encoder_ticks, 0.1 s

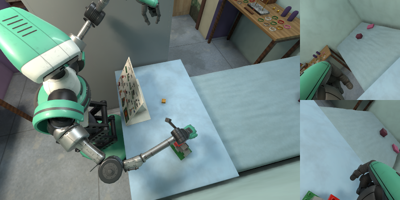R joints 65 53 -57 75 74 -53 -6, 638 -327 843, 0 0 -100, 94 35 0, 50, tips 14 2 124, 15 90 125, 6 43 74, -10 41 65, -21 40 58. L joints 128 36 -72 79 83 -93 31, 559 147 1302, 12 0 -99, -97 21 -12, 14, tips 15 -27 124, 15 -67 125, 7 -43 74, -10 -40 66, -21 -39 60. Torso joints 225. Base. Camera 379 -548 1697, 11 52 -85, 97 -25 -3
2788,2653,1401,2897,2886,1443,1980,50,14,2,124,15,90,125,6,43,74,-10,41,65,-21,40,58,3504,2459,1228,2942,2992,995,2400,14,15,-27,124,15,-67,125,7,-43,74,-10,-40,66,-21,-39,60,225,0,0,2048

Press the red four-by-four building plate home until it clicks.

2778,2649,1399,2886,2887,1456,1972,50,15,2,124,15,91,125,6,43,74,-10,40,66,-21,40,59,3504,2454,1227,2936,2991,996,2398,14,15,-26,124,15,-67,125,6,-44,74,-10,-41,65,-21,-39,59,225,0,0,2048
